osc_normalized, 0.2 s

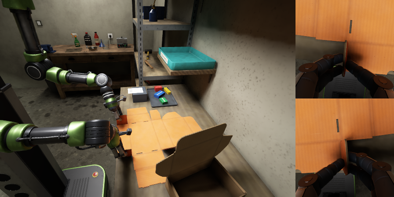R 433 -159 55, 28 1 -96, 4 -100 0, 1, tips 0 -8 147, 12 10 148, -12 9 147. L 424 79 54, 28 1 -96, 4 -100 0, 1, tips 0 9 146, 12 -9 147, -12 -8 147. Base. Camera 470 -558 599, 16 82 -55, 98 -18 1

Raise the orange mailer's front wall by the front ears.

[-0.092, 0.036, -0.004, 0.000, 0.001, 0.007, 1.00, 0.000, 0.071, -0.037, 0.000, -0.036, -0.019, 0.000, -0.031, -0.020, -0.098, 0.036, -0.002, 0.000, 0.000, 0.000, 1.00, 0.000, -0.019, -0.016, 0.000, 0.014, -0.013, 0.000, 0.014, -0.014, 0.000, 0.000, 0.000]
